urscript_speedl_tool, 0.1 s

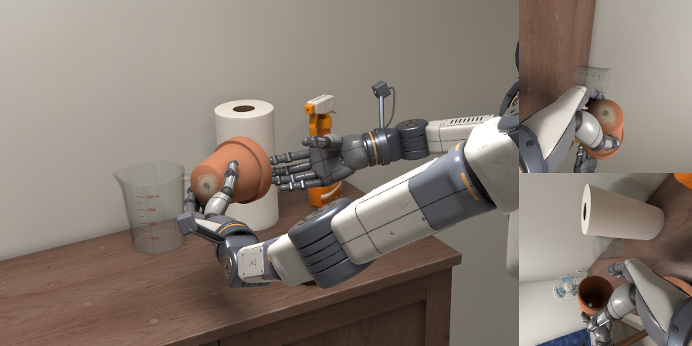R 21 529 1366, -80 -23 -55, -57 57 59, 96, tips 15 -12 123, 21 106 124, 4 106 125, -13 107 122, -28 104 102. L -99 529 1273, 15 -50 86, 69 -57 -45, 72, tips 15 -4 125, 21 -89 126, 4 -94 125, -13 -93 122, -27 -85 110. Camera 1534, -2 38 92, 100 5 0

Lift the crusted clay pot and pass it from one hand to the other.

speedl(in_tool([0.008, 0.019, 0.054, 0.25, 0.09, 0.14]), a=5) # right
rq_move(0) # right
set_thumb([0.000, 0.000, 0.000]) # right
set_index([0.000, 0.000, 0.000]) # right
set_middle([0.000, 0.000, 0.000]) # right
set_ring([0.000, 0.000, 0.000]) # right
set_little([0.000, 0.000, 0.000]) # right
speedl(in_tool([0.010, 0.062, 0.006, -0.19, 0.33, -0.19]), a=5) # left
rq_move(102) # left
set_thumb([0.000, 0.000, 0.000]) # left
set_index([0.000, 0.000, 0.000]) # left
set_middle([0.000, 0.000, 0.000]) # left
set_ring([0.000, 0.000, 0.000]) # left
set_little([0.000, 0.000, 0.000]) # left
